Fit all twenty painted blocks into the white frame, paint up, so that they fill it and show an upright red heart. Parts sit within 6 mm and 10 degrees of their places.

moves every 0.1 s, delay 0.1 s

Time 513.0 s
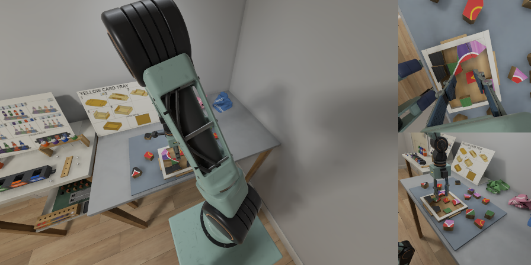C549 R470660352499600499466500594051e484518305

R500500556
R500499557
R499499555500501500500
R499500555
R499501555
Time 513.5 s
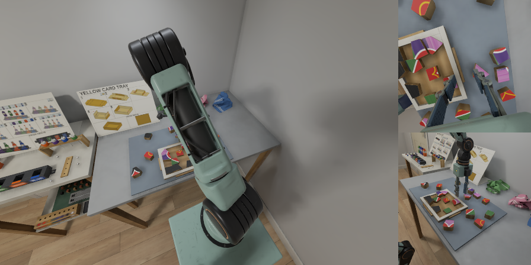C549 R470660383499600498467501594051e482531321

R499502552
R499503546
R499504534
R499504519
R499504508
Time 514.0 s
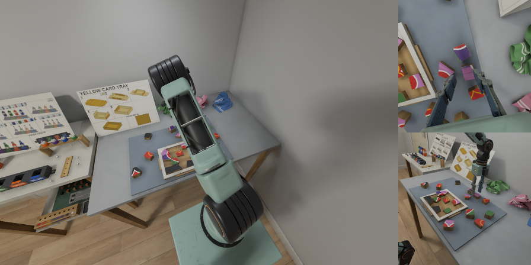C549 R470661408499600498467502594051e483547335

R500503502
R500502500
R500501500
hold
hold
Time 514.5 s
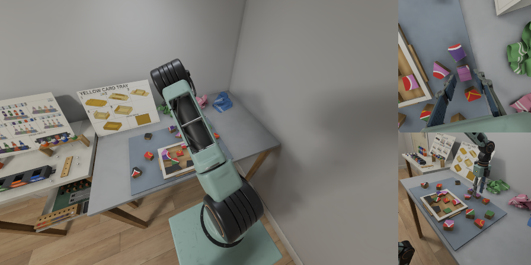C549 R470662411498600499467500595051e483548337

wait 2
R500505500501500500500
R500510500
R500511500
R500507500
R500503500
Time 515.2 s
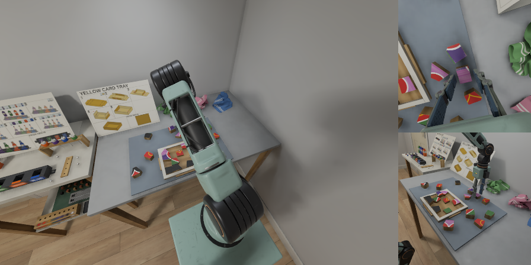C549 R470666411498600500467500595051e483550337

hold
hold
R500500500500500500460
R500500500500500500460
R500500500500500500460
R500500500500500500460
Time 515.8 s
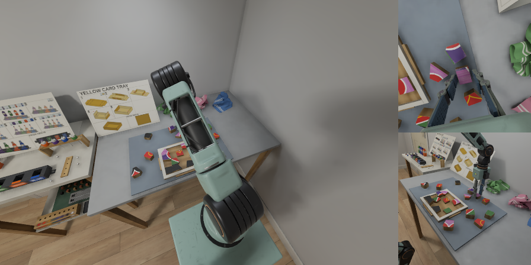C549 R470666411498600500467500595039e482550337

R500500500500500500465
hold
R501497499
R501491499500499500500
R504484493500492500500
